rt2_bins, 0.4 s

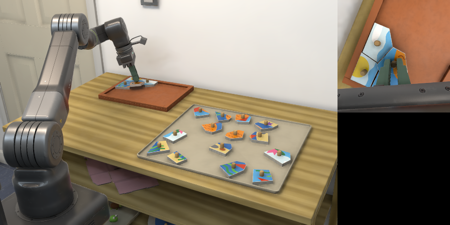R 787 213 57, 14 -22 -96, -84 -54 0, 11. Base. Camera -525 -791 683, 76 49 -44, 52 -85 -5

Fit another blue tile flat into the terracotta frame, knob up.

0 127 128 119 128 128 128 238 128 128 128
